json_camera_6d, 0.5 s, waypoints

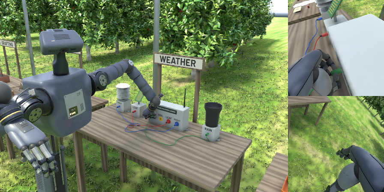R -297 190 707, 0 95 32, 89 15 -43, 96, tips 15 -12 123, 21 106 124, 4 106 125, -13 107 122, -28 104 102. L 60 169 1891, 30 77 56, 80 11 -59, 1, tips 16 -35 105, 18 -57 108, 7 -45 63, -10 -43 56, -22 -42 51. Base. Camera 807, 0 -95 -32
{"right": {"position": [-0.297, 0.190, 0.707], "rotation": [0.456, -0.287, 0.842, 0.890, 0.150, -0.431], "gripper": 0.096, "thumb": [0.015, -0.012, 0.123], "index": [0.021, 0.106, 0.124], "middle": [0.004, 0.106, 0.125], "ring": [-0.013, 0.107, 0.122], "little": [-0.028, 0.104, 0.102]}, "left": {"position": [0.060, 0.169, 1.891], "rotation": [0.517, -0.626, 0.583, 0.800, 0.111, -0.590], "gripper": 0.001, "thumb": [0.016, -0.035, 0.105], "index": [0.018, -0.057, 0.108], "middle": [0.007, -0.045, 0.063], "ring": [-0.010, -0.043, 0.056], "little": [-0.022, -0.042, 0.051]}, "base": [0.000, 0.000, 0.000]}

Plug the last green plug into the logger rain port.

{"right": {"position": [-0.295, 0.189, 0.708], "rotation": [0.456, -0.284, 0.843, 0.890, 0.151, -0.431], "gripper": 0.096, "thumb": [0.015, -0.012, 0.123], "index": [0.021, 0.106, 0.124], "middle": [0.004, 0.106, 0.125], "ring": [-0.013, 0.107, 0.122], "little": [-0.028, 0.104, 0.102]}, "left": {"position": [0.059, 0.168, 1.890], "rotation": [0.519, -0.629, 0.579, 0.797, 0.111, -0.593], "gripper": 0.000, "thumb": [0.016, -0.034, 0.105], "index": [0.018, -0.057, 0.108], "middle": [0.007, -0.045, 0.064], "ring": [-0.010, -0.043, 0.056], "little": [-0.022, -0.042, 0.051]}, "base": [0.000, 0.000, 0.000]}
